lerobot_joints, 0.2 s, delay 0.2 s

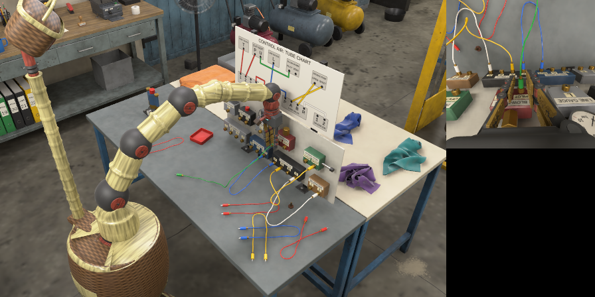R joints 20 33 17 58 1 66 -7, 748 -253 227, 10 -3 -100, 22 97 0, 26. Torso joints 169. Base. Camera -584 -1046 1394, 61 50 -61, 62 -78 -2
{"j1.pos": 19.6, "j2.pos": 33.3, "j3.pos": 16.9, "j4.pos": 58.0, "j5.pos": 0.6, "j6.pos": 65.7, "j7.pos": -7.0, "grip.pos": 20, "t1.pos": 168.6, "forward.pos": 0.0, "left.pos": 0.0, "turn_left.pos": 0.0}

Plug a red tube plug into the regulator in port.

{"j1.pos": 20.1, "j2.pos": 22.9, "j3.pos": 20.2, "j4.pos": 67.9, "j5.pos": 0.6, "j6.pos": 62.8, "j7.pos": -7.8, "grip.pos": 20, "t1.pos": 168.7, "forward.pos": 0.0, "left.pos": 0.0, "turn_left.pos": 0.0}
